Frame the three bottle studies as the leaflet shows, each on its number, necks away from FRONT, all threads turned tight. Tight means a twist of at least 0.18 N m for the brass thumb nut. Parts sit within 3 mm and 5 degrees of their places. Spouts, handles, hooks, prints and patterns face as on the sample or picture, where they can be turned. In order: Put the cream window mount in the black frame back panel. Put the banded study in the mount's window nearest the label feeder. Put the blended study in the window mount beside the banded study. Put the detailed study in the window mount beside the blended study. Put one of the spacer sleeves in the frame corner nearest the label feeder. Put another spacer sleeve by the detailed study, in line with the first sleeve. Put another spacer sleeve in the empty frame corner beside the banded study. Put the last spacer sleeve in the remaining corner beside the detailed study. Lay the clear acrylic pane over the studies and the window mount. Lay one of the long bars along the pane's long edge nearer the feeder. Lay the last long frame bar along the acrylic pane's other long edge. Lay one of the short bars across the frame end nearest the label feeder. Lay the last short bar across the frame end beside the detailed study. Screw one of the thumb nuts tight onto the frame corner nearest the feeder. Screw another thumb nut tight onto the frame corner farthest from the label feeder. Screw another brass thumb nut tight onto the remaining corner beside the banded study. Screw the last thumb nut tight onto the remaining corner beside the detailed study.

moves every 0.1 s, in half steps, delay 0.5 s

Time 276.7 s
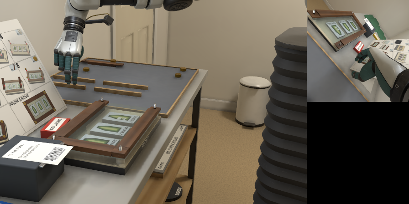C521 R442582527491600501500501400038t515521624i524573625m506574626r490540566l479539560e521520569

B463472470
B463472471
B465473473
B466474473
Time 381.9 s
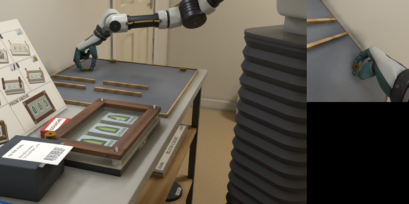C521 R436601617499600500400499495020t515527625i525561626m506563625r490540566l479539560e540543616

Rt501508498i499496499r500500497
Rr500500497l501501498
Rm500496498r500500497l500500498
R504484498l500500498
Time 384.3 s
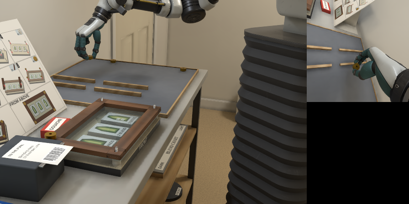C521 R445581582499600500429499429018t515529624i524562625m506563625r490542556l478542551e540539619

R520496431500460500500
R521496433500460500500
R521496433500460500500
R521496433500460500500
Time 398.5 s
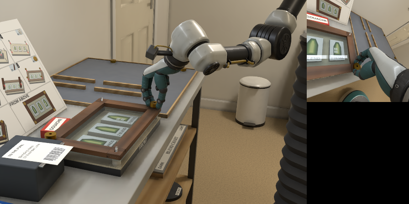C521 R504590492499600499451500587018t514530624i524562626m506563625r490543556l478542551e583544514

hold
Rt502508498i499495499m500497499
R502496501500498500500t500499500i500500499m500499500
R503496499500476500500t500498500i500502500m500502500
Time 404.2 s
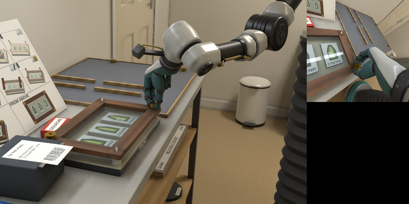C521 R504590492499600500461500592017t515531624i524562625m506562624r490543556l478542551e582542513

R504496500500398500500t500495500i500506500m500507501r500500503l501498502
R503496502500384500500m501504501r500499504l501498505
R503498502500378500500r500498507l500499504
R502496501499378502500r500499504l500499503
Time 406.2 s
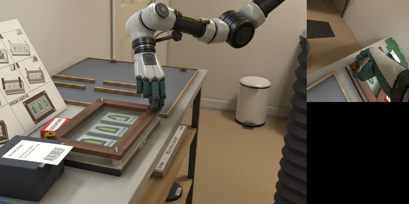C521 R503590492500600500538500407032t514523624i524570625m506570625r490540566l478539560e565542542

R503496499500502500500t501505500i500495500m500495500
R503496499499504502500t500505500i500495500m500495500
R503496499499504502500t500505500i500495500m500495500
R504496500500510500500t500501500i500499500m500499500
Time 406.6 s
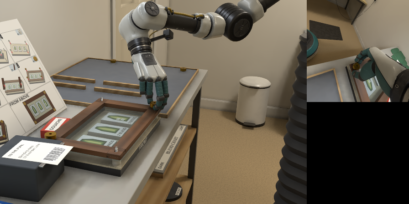C521 R504590492500600500546500411032t515523624i524570625m506570625r490540566l478539560e563539540

R504496500500518500500t501516495i498492497m499493497r500500499l501500499
R503498502500546500500t503531487i497485494m499486493r500500497l501500497
R503496499500574500500t505535484i497483493m499484492
R503496499500596500500t505532486m500486494r500500497l501500497
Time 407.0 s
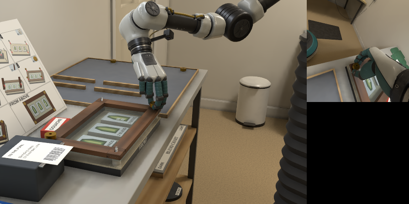C521 R504590492500600500544500410021t515528624i524565626m506565625r490540566l478539560e564540540

R503496499500606500500r500500497l501500497
R504496498500614500500t504529487i498484494
R504496498500618500500t503527489i498486495m499488495r500500497l500500498
R504496498500620500500t503523491i498488496m499490496r500501497l500500498
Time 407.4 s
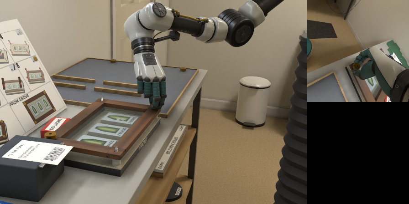C521 R504590492500600500509500400016t515532623i524563625m505562624r490540563l479539557e569548547

R504496498500620500500t503520493i497489497m500491497l500500498
R501496498502620501500t503517494i498491497m500492497r500501498l500501498
R501496498503620499500t503516495m500493497r500501498
R501496498503620499500t502514496i498492498m500494498
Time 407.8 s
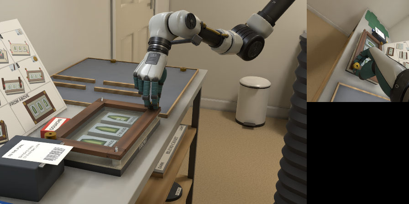C521 R504590492501600500446500416016t515532624i525562625m506562624r490540560l479539554e582560552

R501496498503620499500r500501499l500501499
R503496499503620499500t502516495
R503496499503620499500t503517495r499501499l500501499
R503496499503614499500t503516495r499501499
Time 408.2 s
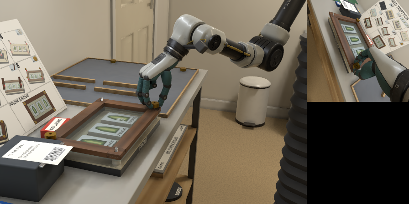C521 R504590492500600499402500482017t515531624i524563625m506562625r490541557l479540552e593564538

R503496499503604499500
R503496499501578498500
R503494502501542498500
hold
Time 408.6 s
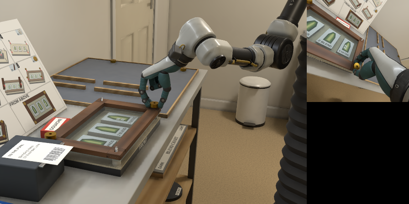C521 R504590492500600499425500566017t514530624i524563625m506562625r490542556l478541551e590555522

Rt505516495m500493497
hold
Rt504514496i499493498m500495498
hold
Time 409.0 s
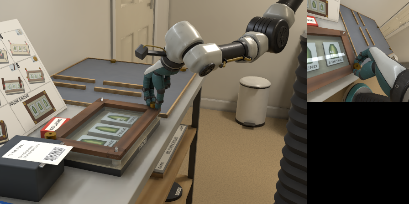C521 R504590492499600500460500591017t513530624i524562625m506563625r490543556l478542551e582542513

R503496499t501507498i499496499m500497499
R503496499500498500500t499500500i499500500m500499500
R503496499500476500500t500498500i500502500m500502500
R503496499500442500500t500496500i500504500m500504500
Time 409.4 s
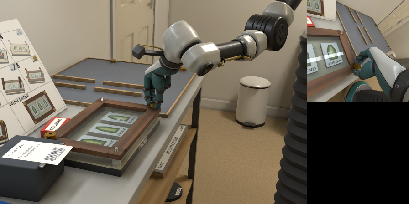C521 R504590492500600500460500592017t515530624i524563625m506562625r490543556l478542551e582542513

R503496499500410500500t501495500i500506500m500507500r500499502l500499501
R504498500500390500500m500506500r501497503l501497503
R503498502500382500500r500498506l501498505
R503496502500378500500m500501500r500499504
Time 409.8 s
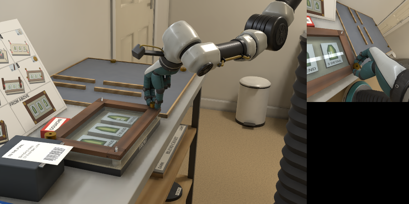C521 R504590492500600500456500590020t514528624i524564626m506563625r490543556l478542551e582543514

R502494501499376502500l500500502
R502496501499378502500r500500502l500501503
R503498499500378500500r500500502
R503496499500378500500r500500502
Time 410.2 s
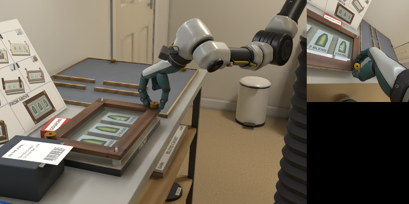C521 R504590492501600500409501542031t515524624i524570626m506570625r490540559l478539554e592558525

R503496499498378499500r500500502l500500501
R503496499498378499500r500500502
R502496501498382499500r500500502
R503496499499386497500l501500501
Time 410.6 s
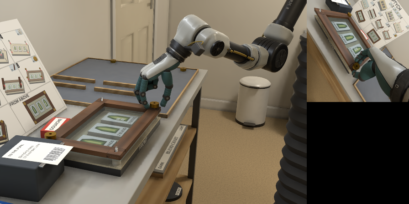C521 R504590492500600501408500461032t515523624i524570626m506570625r490540563l478540557e591564542

R502494501499390497500
R503494499499398497500l501499501
R502494501498408499500
R504494498498436499500
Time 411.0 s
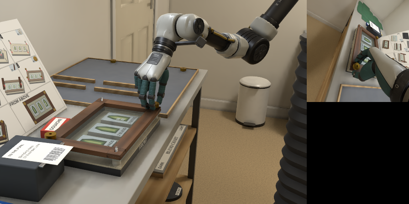C521 R504590492499600501474500403032t515523624i524570626m506570625r490540565l478540558e579558552

R504494500498468499500
hold
R503496502
hold
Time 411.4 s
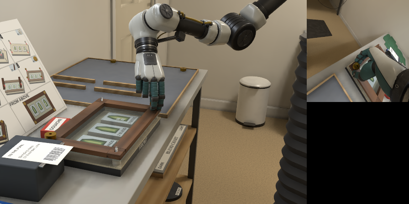C521 R504590492500600500539500408032t515523624i524570626m506570625r490540566l479539560e566544543

hold
hold
hold
hold
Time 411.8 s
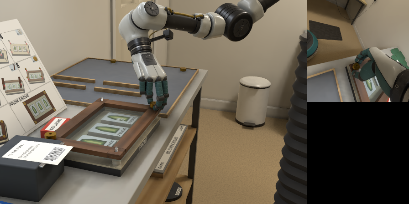C521 R504590492501600500546499411032t515523624i524570626m506570625r490540566l479539560e563539540

R504494500
hold
R504496500
hold
hold
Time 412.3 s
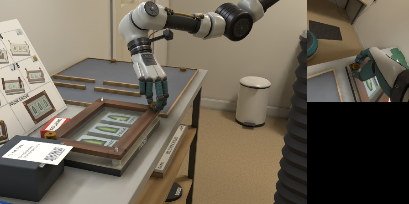C521 R504590492501600500546499411032t515523624i524570626m506570625r490540566l479539560e563539540

Rt500505500i500495500m500495500
R503496499502502501500
Ri500494500m500495500
R503496499500504500500t500504500i500496500m500496500
R504498500500510500500t500503499i500498499m500499499
R503498502500520500500t502519494i499491497m500492497r500500498l500500498
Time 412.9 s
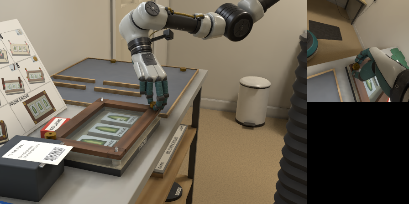C521 R504590492500600500546500411027t515526624i524567626m506568625r490540566l479539560e563539540

R504498500500546500500t503531487i498485494m500487494r500500497
R503496499499572502500t505534485i497483493m499486493l501500497
R505496499499596502500t504529489i497484495m499488495r500500497
R504494498500606500500t505532486i497483494m499486494r500500497l501501497
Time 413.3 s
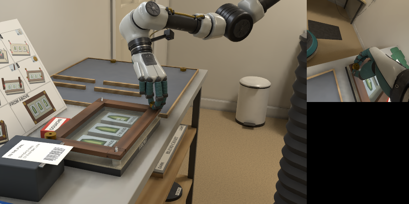C521 R504590492500600500543500409021t515528624i524564626m506564625r490540566l479539560e564540540

R504496498500614500500t504527489i497485495m500488495
R502496497500618500500t505525491i497487496m500490496r500500497l500500498
R504496498500620500500t505522492i497489496l500500498
R503496499500622500500t504519494i498490497m501492497r500501497l500500498
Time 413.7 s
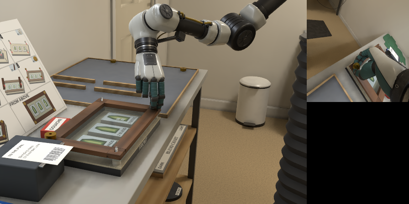C521 R504590492500600500492500400016t514531623i524562625m505562624r490540562l479539556e572551550

R503496499502622501500t504515495i498492497m501494497l500501498
R503496499502622501500t503512497i499493498m501495498r500501498
R504496498503620499500t503511497m500496498r500501499l500501499
R502496497503620499500t503513496i498491497m500494498l500501499
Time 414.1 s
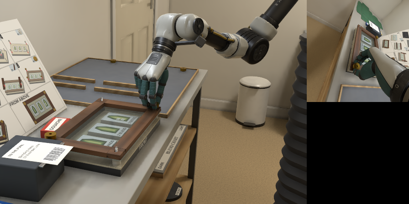C521 R504590492501600500430500428016t514531624i524562625m505562624r490540559l479540554e585562549

R502496497503620499500t503516495i498490497m499493497r499501499
R504496498503620499500t503518494i498489496m499492496r499501499
R503496499503614499500t504521493i498488496m500491496
R503496499503604499500t504521492r500501499
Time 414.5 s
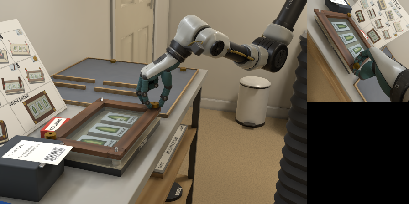C521 R504590492500600499400500502018t515530624i524563625m506563624r490541557l479541552e594563534

R503494499503578499500t504523492i498488496m500490496
R503494499501542498500
Rr500501500
Rt505521492m500490496
